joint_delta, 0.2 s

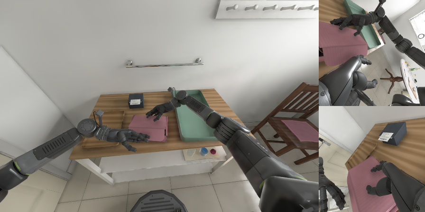R joints 62 18 -62 50 115 -74 10, 512 -10 124, -71 59 -38, 70 59 -40, 76, tips 15 33 124, 24 98 126, 4 150 106, -17 142 100, -39 123 85. L joints 42 54 -58 109 125 -58 28, 306 73 187, -74 -66 -16, -65 63 42, 80, tips 15 -33 124, 21 -106 124, 4 -150 106, -17 -142 100, -38 -123 85. Torso joints 317. Base. Head -5 42. Camera 88 -6 633, 72 -6 -69, -9 -100 0

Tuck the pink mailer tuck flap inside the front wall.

R513472506432518456499501i500501500m500499500r500498503l499500500 L495490496494510496508500i500499500m500500500r500500500l500501500 B500500500 E499499
